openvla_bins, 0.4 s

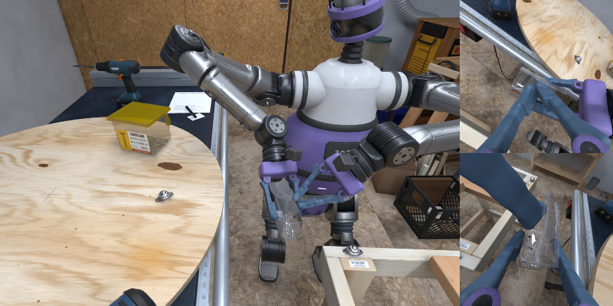R 128 139 606, 10 93 -35, -99 7 -10, 38. L 152 103 565, -78 57 26, -53 -82 23, 0. Camera 557, -1 -83 -56

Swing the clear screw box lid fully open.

128 128 128 128 128 128 74 106 118 119 128 128 128 1
